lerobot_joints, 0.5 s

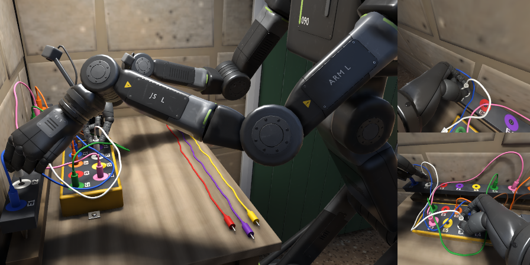R joints 26 12 -18 87 36 -59 31, 560 -75 95, 3 61 -79, 100 -4 0, 2, tips 15 35 124, 15 60 126, 7 44 65, -10 42 57, -22 41 52. L joints 44 5 -33 70 -11 -71 101, 678 117 144, 51 -33 -79, -54 -84 0, 1, tips 15 -36 124, 16 -59 125, 7 -45 63, -10 -43 56, -22 -41 51. Torso joints 370. Base. Camera 465 724 460, -18 -90 -41, -98 19 2
{"right_j1.pos": 25.5, "right_j2.pos": 12.2, "right_j3.pos": -18.3, "right_j4.pos": 86.7, "right_j5.pos": 36.2, "right_j6.pos": -58.6, "right_j7.pos": 31.1, "right_grip.pos": 2, "right_thumb_x.pos": 15.0, "right_thumb_y.pos": 35.3, "right_thumb_z.pos": 124.4, "right_index_x.pos": 15.5, "right_index_y.pos": 59.5, "right_index_z.pos": 126.3, "right_middle_x.pos": 6.6, "right_middle_y.pos": 44.2, "right_middle_z.pos": 64.9, "right_ring_x.pos": -9.8, "right_ring_y.pos": 42.1, "right_ring_z.pos": 57.3, "right_little_x.pos": -21.9, "right_little_y.pos": 40.9, "right_little_z.pos": 52.0, "left_j1.pos": 43.8, "left_j2.pos": 4.7, "left_j3.pos": -32.5, "left_j4.pos": 70.3, "left_j5.pos": -11.4, "left_j6.pos": -71.2, "left_j7.pos": 101.2, "left_grip.pos": 1, "left_thumb_x.pos": 15.0, "left_thumb_y.pos": -35.9, "left_thumb_z.pos": 123.9, "left_index_x.pos": 15.6, "left_index_y.pos": -59.3, "left_index_z.pos": 125.3, "left_middle_x.pos": 6.6, "left_middle_y.pos": -44.7, "left_middle_z.pos": 63.3, "left_ring_x.pos": -10.4, "left_ring_y.pos": -42.7, "left_ring_z.pos": 56.4, "left_little_x.pos": -21.9, "left_little_y.pos": -41.2, "left_little_z.pos": 51.4, "t1.pos": 369.8, "forward.pos": 0.0, "left.pos": 0.0, "turn_left.pos": 0.0}

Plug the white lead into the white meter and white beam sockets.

{"right_j1.pos": 25.1, "right_j2.pos": 12.0, "right_j3.pos": -18.4, "right_j4.pos": 85.4, "right_j5.pos": 36.5, "right_j6.pos": -57.1, "right_j7.pos": 30.1, "right_grip.pos": 0, "right_thumb_x.pos": 16.1, "right_thumb_y.pos": 42.7, "right_thumb_z.pos": 122.3, "right_index_x.pos": 16.6, "right_index_y.pos": 51.0, "right_index_z.pos": 123.9, "right_middle_x.pos": 6.6, "right_middle_y.pos": 44.2, "right_middle_z.pos": 65.1, "right_ring_x.pos": -9.9, "right_ring_y.pos": 42.1, "right_ring_z.pos": 57.3, "right_little_x.pos": -21.6, "right_little_y.pos": 40.9, "right_little_z.pos": 52.1, "left_j1.pos": 43.3, "left_j2.pos": 4.5, "left_j3.pos": -32.6, "left_j4.pos": 69.1, "left_j5.pos": -12.0, "left_j6.pos": -69.8, "left_j7.pos": 101.8, "left_grip.pos": 0, "left_thumb_x.pos": 16.9, "left_thumb_y.pos": -49.6, "left_thumb_z.pos": 119.1, "left_index_x.pos": 17.6, "left_index_y.pos": -45.5, "left_index_z.pos": 120.3, "left_middle_x.pos": 6.5, "left_middle_y.pos": -44.7, "left_middle_z.pos": 63.2, "left_ring_x.pos": -10.6, "left_ring_y.pos": -43.0, "left_ring_z.pos": 56.2, "left_little_x.pos": -21.4, "left_little_y.pos": -40.8, "left_little_z.pos": 51.1, "t1.pos": 369.8, "forward.pos": -0.1, "left.pos": 0.0, "turn_left.pos": 0.0}
